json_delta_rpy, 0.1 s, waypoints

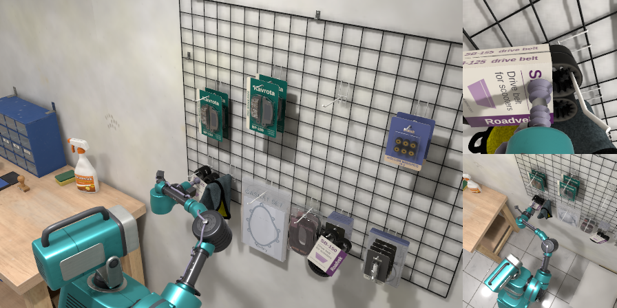R 566 126 1201, 100 0 -6, 6 -20 98, 40. Camera -406 -743 2042, 70 52 -49, 60 -80 0

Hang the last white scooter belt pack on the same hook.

{"arm": {"position": {"x": -8.6, "y": -0.2, "z": 0.0}, "rotation": {"roll": 0.3, "pitch": -0.4, "yaw": 0.0}}}
